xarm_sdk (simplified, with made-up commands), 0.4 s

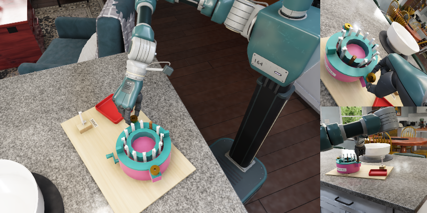R 551 -164 106, 2 4 -100, 92 39 4, 14, tips 16 27 124, 15 68 126, 6 44 64, -10 42 58, -22 42 52. Base. Camera 785 282 721, -41 -52 -75, -78 62 -1
arm.set_servo_cartesian([550.8, -163.7, 105.7, 177.8, -1.7, 113.0])
arm.set_gripper_position(126)
arm.move_thumb(15.8, 27.0, 124.2)
arm.move_index(15.3, 68.3, 125.7)
arm.move_middle(6.4, 44.3, 64.1)
arm.move_ring(-9.9, 42.0, 57.7)
arm.move_little(-21.8, 41.6, 52.0)
base.move(0.0, 0.0, 0.0)

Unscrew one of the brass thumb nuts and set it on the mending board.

arm.set_servo_cartesian([549.8, -163.1, 106.5, 179.9, -2.4, 74.9])
arm.set_gripper_position(169)
arm.move_thumb(15.7, 23.0, 124.2)
arm.move_index(15.6, 70.7, 125.7)
arm.move_middle(6.4, 44.3, 70.1)
arm.move_ring(-9.9, 39.1, 61.6)
arm.move_little(-20.8, 39.8, 57.0)
